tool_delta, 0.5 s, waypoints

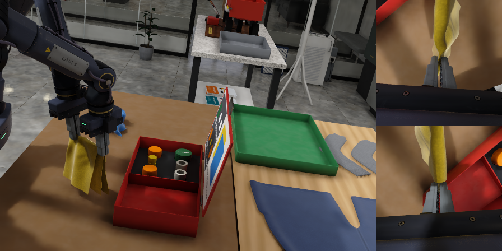R -159 580 1105, 9 99 11, 62 -14 77, 3. L -255 580 1183, 16 99 5, -62 14 -77, 4. Base. Camera 1573, 5 39 92, 99 -13 0

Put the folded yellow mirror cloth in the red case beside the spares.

R488465475487488561502 L531470486507512561502 B500500500
